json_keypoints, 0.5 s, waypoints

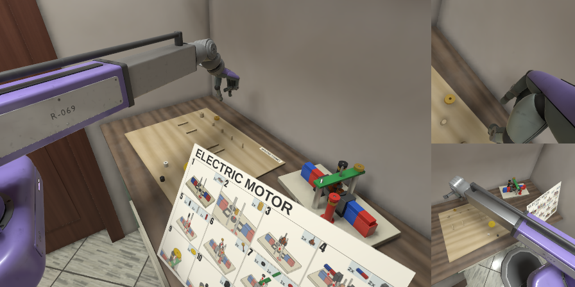R 793 381 162, 1 -3 -100, 97 25 0, 20, tips 15 21 122, 15 75 123, 6 37 87, -8 31 78, -18 32 70. Base. Camera 282 -422 584, 41 72 -57, 86 -51 -3
{"arm": {"points": [791.9, 384.8, 282.2, 773.3, 376.3, 162.3, 812.0, 386.1, 162.3], "thumb": [15.1, 20.7, 121.7], "index": [15.5, 74.7, 123.2], "middle": [6.2, 36.6, 86.6], "ring": [-8.4, 31.4, 78.5], "little": [-18.1, 32.0, 70.3]}, "base": [0.0, 0.0, 0.000]}

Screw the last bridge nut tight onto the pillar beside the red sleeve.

{"arm": {"points": [800.7, 467.6, 204.5, 781.3, 461.8, 84.5, 819.7, 472.5, 84.4], "thumb": [15.4, 21.2, 121.7], "index": [15.4, 74.9, 123.2], "middle": [6.2, 36.5, 86.7], "ring": [-8.4, 31.4, 78.2], "little": [-17.9, 32.1, 70.7]}, "base": [0.1, 0.0, 0.000]}
